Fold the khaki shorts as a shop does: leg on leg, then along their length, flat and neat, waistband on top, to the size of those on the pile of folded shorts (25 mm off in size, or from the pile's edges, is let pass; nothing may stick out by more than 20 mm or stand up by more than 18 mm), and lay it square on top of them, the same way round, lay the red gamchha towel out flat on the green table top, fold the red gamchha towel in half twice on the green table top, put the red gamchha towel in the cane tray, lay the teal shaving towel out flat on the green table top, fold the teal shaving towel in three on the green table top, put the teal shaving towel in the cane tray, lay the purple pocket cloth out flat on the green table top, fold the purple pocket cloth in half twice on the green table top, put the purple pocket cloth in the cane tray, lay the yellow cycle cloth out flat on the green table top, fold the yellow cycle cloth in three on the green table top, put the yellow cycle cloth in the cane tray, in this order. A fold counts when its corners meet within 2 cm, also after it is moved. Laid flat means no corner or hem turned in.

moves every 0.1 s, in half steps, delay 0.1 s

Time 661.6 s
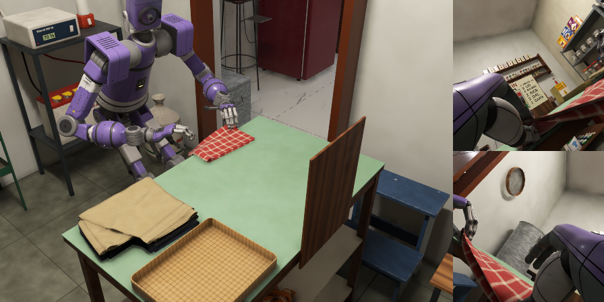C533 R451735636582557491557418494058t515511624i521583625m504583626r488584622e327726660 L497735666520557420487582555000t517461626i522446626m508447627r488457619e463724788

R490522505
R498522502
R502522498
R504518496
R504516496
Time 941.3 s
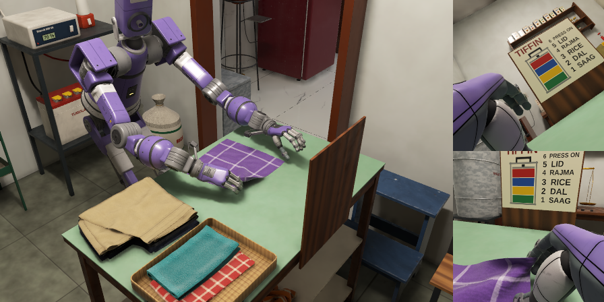C533 R500732556557577528571469437037t515521624i521572626m504573625r487572621e400706605 L555723596547562437463579549069t515495624i521411625m504411625r487410622e483709701

R519498483496502496500 L479480521506502504500e542478558
R519500483494502496500 L479480523510502505500e552458559
R519500481492502496500 L479482525515504509500e551448555
R515500481490502495500 L479486523517506511500e543446546
R511500483490502495500 L479486523517506509500e538444540
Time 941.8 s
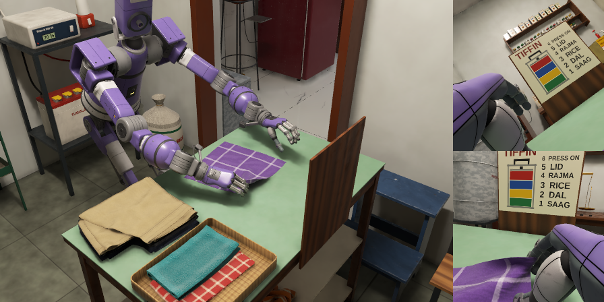C533 R505732551560576523570464438037t515521624i521572626m504573625r487572621e406699604 L549719602542569441460572556069t515495624i521411625m504411625r487410622e494700715

R505500488494500496500 L477488521517504509500
R499498490496500498500 L477488521517504511500
R491496488 L475488522517506511500
R487494485 L475488522519506511500
R485490483 L473488522519506511500
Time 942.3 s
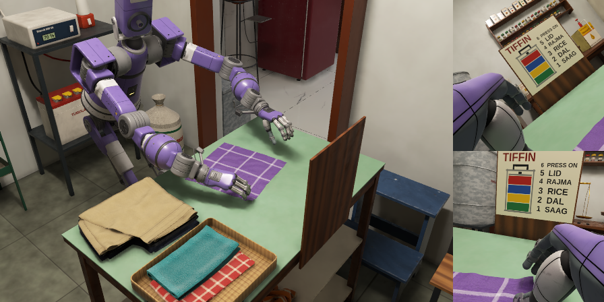C533 R505731547562576520569460440037t515521624i521572626m504573625r487572621e407696603 L543717608534580451457560568069t515495624i521411625m504411625r487410622e500687722

R485488483 L473490520517504509500
R487490485 L475494522517504509500
R489488487498502502500 L475496520517504511500
R488484493498502506500 L475496520515504509500
R486482497498502508500 L477498517512504507500
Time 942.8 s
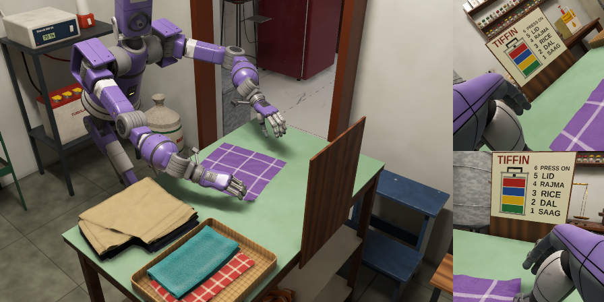C533 R502728544561577519569460439037t515521624i521572626m504573625r487572621e405696602 L536715614525589463455545577069t515495624i521411625m504411625r487410622e503678726

R486476501499504510500 L477498517512504507500
R482476505499504510500 L477498515512504507500
R479472509497504510500 L475500518512504507500e504474506
R477470511497502510500 L477498515512504507500e504474504
R477466515497502510500 L477498515512502507500
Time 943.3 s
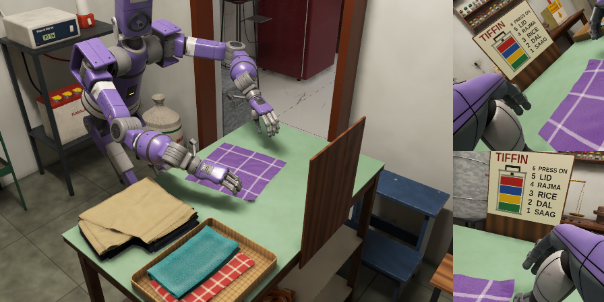C533 R497722545555582515570465438037t515521624i521572626m504573625r487572621e398702601 L530715619519594472456533583069t515495624i521411625m504411625r487410622e504672728

R477466515499504510500 L477500513513502509500
R481470513498502508500 L483498511510502507500
R485478511500502506500 L487500509506502504500
R492488506 L492500504504502502500
hold
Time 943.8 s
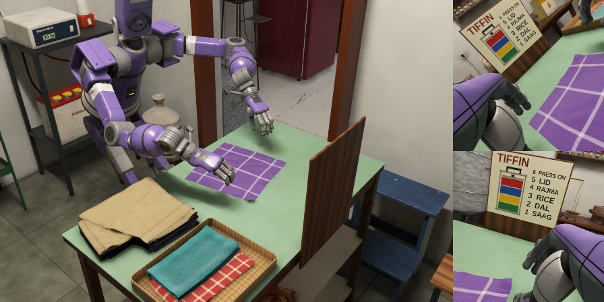C533 R492715548549586513571469436037t515521624i521572626m504573625r487572621e394704599 L525715623513597480456524586069t515495624i521411625m504411625r487410622e504670729

R500500500
hold
R498500502498498500500t500498500i500503500m500503500r500503500 L498500500t500496500i500504500m500503500r500503500
R492502508496496504500t500492500i500509500m500508500r500509500 L492502500t500494500i500506500m500505500r500505500
R487506519496492508500t500492500m500508500r500509500 L484506503502498502500i500506500m500505500r500505500
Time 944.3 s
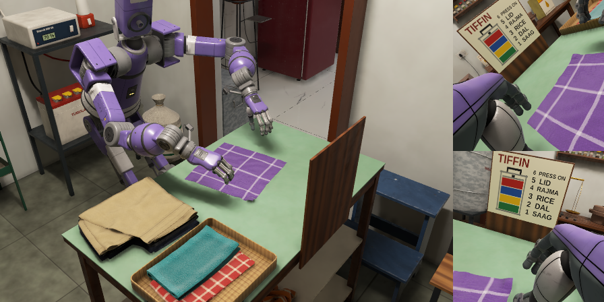C533 R491715549548587513572469438042t515519624i521575626m504575625r487575622e394704599 L524715623513597481456523587064t515492624i521414625m504413625r487413622e504670729

R478510531495488512500m500506500 L472510506506498506500t500495500i500505500m500505500r500505500
R470514540493484516500 L462512506508498506500t500496500m500501500r500504500
R465514544491482519500 L458516507510496505500t500487499i500508500m500504500
R465514544493482518500 L458516507508496506500t500498500i500502500m500501500
R467514544493480518500 L458516507508498508500t499502500i500499500
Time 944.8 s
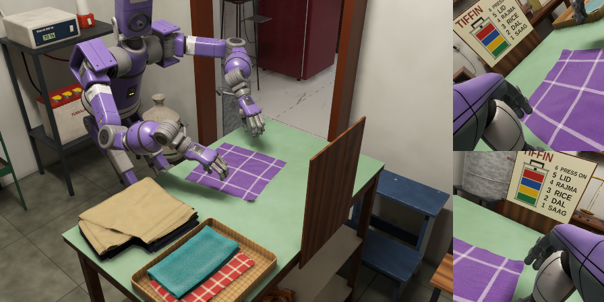C533 R483719559534593512583476450053t515513624i521581626m504581625r487582621e387708599 L515719625509599488453515587046t516481624i521423625m504419625r488418622e504671728

R467516546493480518500 L458516507508498508500
R467514546491480519500 L458516507510496507500
R467514544491482519500 L460516506510496505500
R467514546493482518500 L458516507508498506500t500501500e499496486
R467516546493482518500 L458516507508498506500
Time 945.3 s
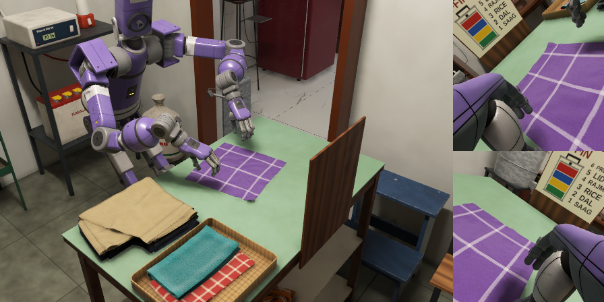C533 R474723570516598509593488466053t515513624i521581626m504581625r487582621e381710598 L504723627503600496450505586054t515487624i521419625m504418625r488418622e504672725

R467516546493482518500 L460514506508496506500
R467516546493482520500 L458516507510496507500
R467514546491482521500 L458516507510498507500
R467516544491482519500 L460516506508498506500
R472512538495484514500 L466512506506498506500
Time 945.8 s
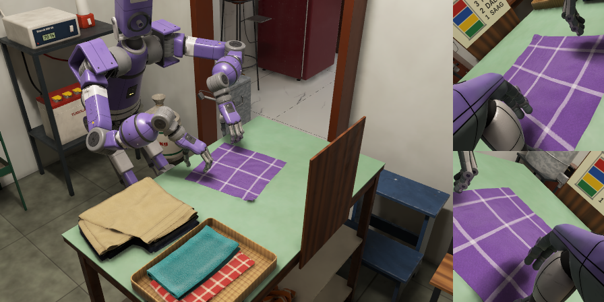C533 R464727582498600503598502482053t515513624i521581626m504581625r487582621e377711598 L493727629498600504447496585054t515488624i521419625m504418625r488418622e503673721

R480508527497488510500 L476508505506498504500
R491504515498494506500 L486504503
hold
R500500500
hold
hold
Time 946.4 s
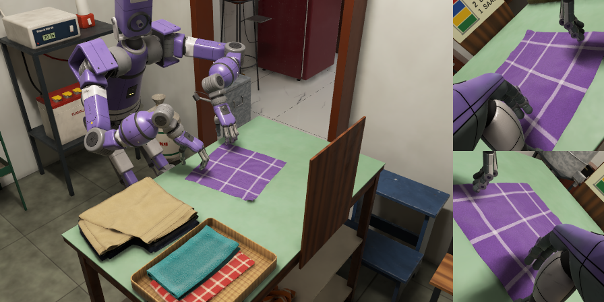C533 R461728586493600501599507487053t515513624i521581626m504581625r487582621e376711598 L490728630497600506447493584054t515488624i521419625m504418625r488418622e503673720

R500506500 L500506500
R500512500 L498512502
R500522500500498500500 L496522502500498500500
R500526500 L494526504
R498530500 L494530504500498500500
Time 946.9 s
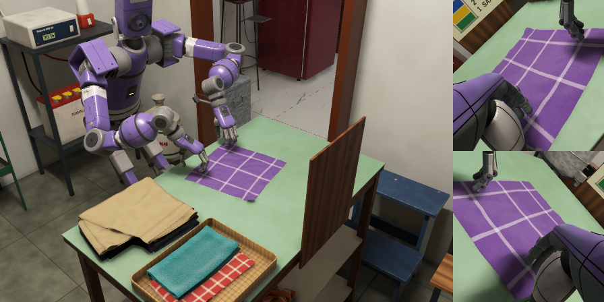C533 R462732586493600501599507488053t515513624i521581626m504581625r487582621e375712599 L489732630497600506446493584054t515488624i521419625m504418625r488418622e503675720

R498530500 L494530504
R500524500500498500500 L496524502e498508498
R500518500 L496518502500498500500e500502500
R500508500 L498508502
hold
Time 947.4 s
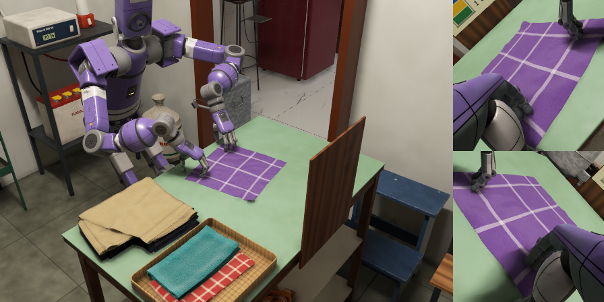C533 R461736586494600501599506489053t515513624i521581625m504581625r487582621e373714600 L488736631497600506445494583054t515488624i521419625m504418625r488418622e502677720

Ri500501500
Lm500501500
hold
R496506504500502502500 L498506504502502502500
R492506508 L496506506
R487506515500504502500i500501500 L495506512502504502500i500500501m500501501
R483506519500504502500e482502501 L493506516502504502500
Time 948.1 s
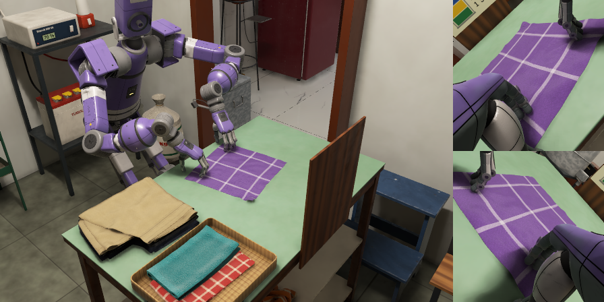C533 R461736587494600500599506488054t515513624i521582625m504581625r487582621e372715600 L488736632497600505446494584055t515488624i521418625m504418625r488418622e503677721

R481506523500506502500 L491506519502506502500
R481506521 L489506519502506502500
R481506521502506504500i500499500 L489506519502506502500i500502500
R481506523502506504500 L491506517502506500500
R479506523502506502500 L491506517502506500500
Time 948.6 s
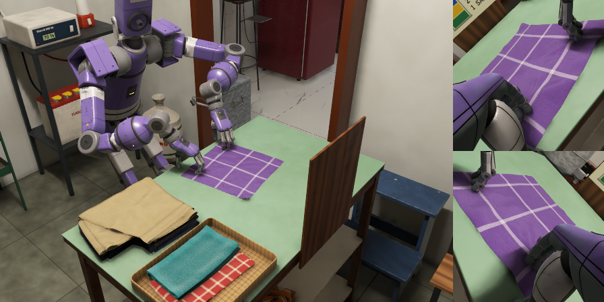C533 R456736592494600501598506483055t515513624i521582625m504582625r487582621e367716601 L486736636497600505450494586055t515488624i521418626m504419626r488418622e503677725

R479506523500504502500i500498500m500500501 L491506517502506502500
R481506521500504502500 L491506517i500502499m499500499
R481506523502506504500 L491506517502506502500
R481506523502506504500 L491506517
R481506523502506502500i500501500 L493506516502506500500i501501500
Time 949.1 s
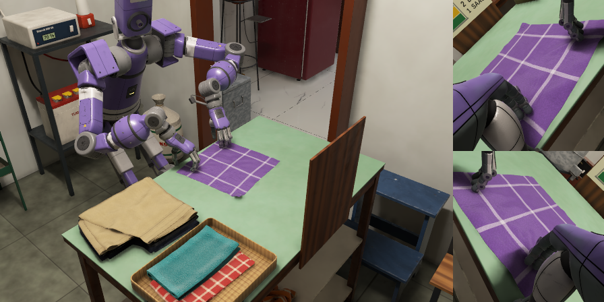C533 R452736597494600501597506478054t515513624i521581625m504582625r487582621e363718603 L484736639497600505454494589054t515488624i521419625m503419625r488418622e503677729

R481506521502506502500 L491504517502506500500
R481506521 L491504517502506502500m501500500
R481506523500504504500 L491504517502506502500m501500501
R481506523500506504500 L493504516i500500501
R485506519m500499501 L493506514502504500500
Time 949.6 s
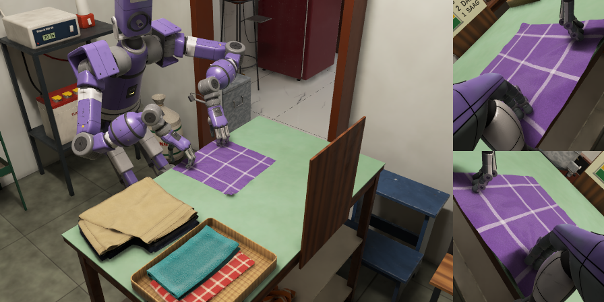C533 R448736603494600501596506474054t515513624i521581625m504582625r487582621e360720605 L482736643498600505459494591054t515488624i522420625m504418625r488418622e503677732

R489506513502504502500 L495506510
R492506506502502502500 L496506506502502502500
L498506504m500501500
Li499502500
Rm501499500
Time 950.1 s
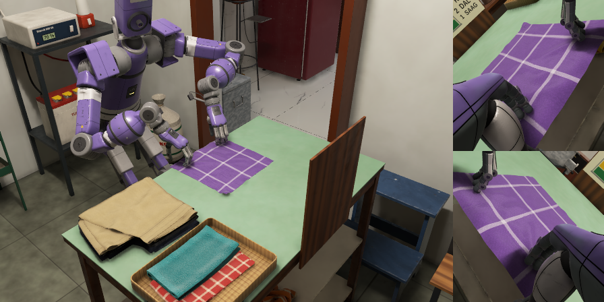C533 R446736605495600501596506472054t515513624i521581625m504582626r487582621e359720605 L481736645498600505460494592055t515488624i521418626m504419626r488418622e503677734

Li499502499
R498504500 L500504502
R498502502m500499500 L500502502
R500496502 L500496502
R500490500 L500488502i501499500
R500484498 L500484500
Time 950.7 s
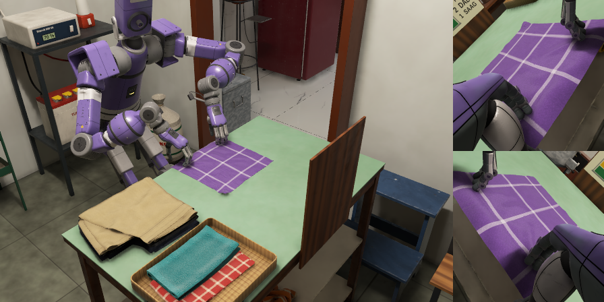C533 R446736606494600502596507472053t515513624i521581625m504581625r487582621e359720605 L481736645497600506460493591053t515488624i520420625m504419625r488418622e503676734

R500482500m500501500 L500482500
R500484500 L500484500
R500488500 L500486500
R500492500
L500498500
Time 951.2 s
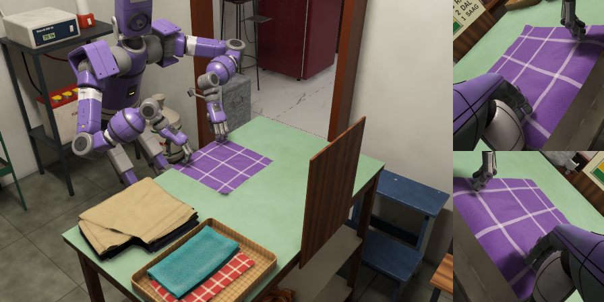C533 R446732605493600502596507472054t515513624i521581625m504581625r487582621e361719604 L481732645497600506460493591054t515488624i521419625m504419626r488418622e503675734

hold
hold
R496498500500498494500 L500498502496502498500
R492494500497498488500 L498494506488502495500
R488492501495498480500 L497490510480502493500e496502536
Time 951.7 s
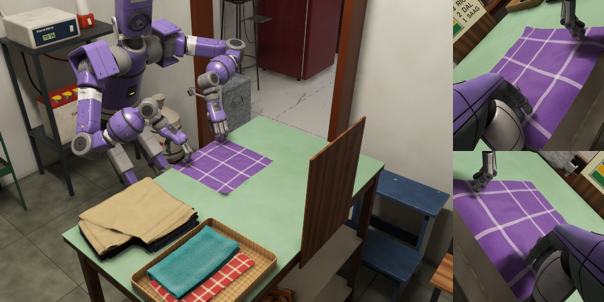C533 R445731605497600501596503472054t515513624i521581625m504581625r487582621e358719604 L481731645499600502461497592054t515488624i521419625m504419626r488418622e503675736

R488488501494496472500 L495490512475504491500
R486490501494496470500 L495490512471506490500
R484490503494496470500 L495490512471506490500
R486494503494496470500 L497492512471504490500
R486496503494494470500 L497496512471504490500
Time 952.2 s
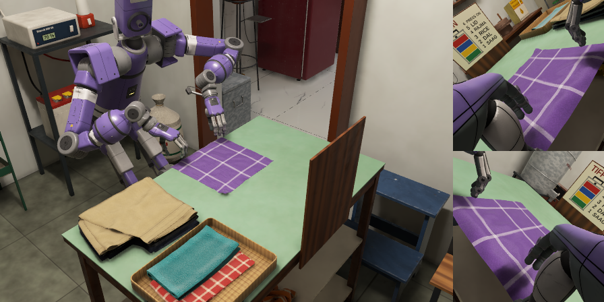C533 R443728606523597496594477476054t515513624i521581625m504581625r487582621e342720609 L480728648507597478466523591054t515488624i521419625m504419626r488418622e501678749

R488498503494494470500 L495498512471504492500
R488500505494496470500 L493500510471504492500
R488502505494496470500 L493502510471504490500
R488504505494496470500 L493504510469506490500m500499500
R488504505494496470500 L493504510471506490500
